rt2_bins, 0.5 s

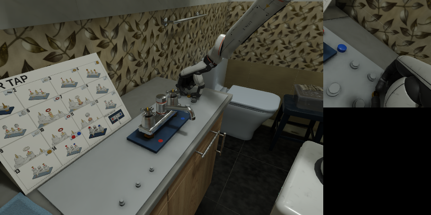R 682 -181 12, 1 0 -100, 98 18 1, 5, tips 24 46 155, 25 83 157, 9 62 105, -14 57 94, -30 56 84. Base. Camera 192 515 453, 60 -61 -52, -72 -69 -2

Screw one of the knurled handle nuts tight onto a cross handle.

0 128 128 128 128 128 128 255 129 132 126 129 123 126 128 127 124 128 128 125 129 127 125 128 128 128
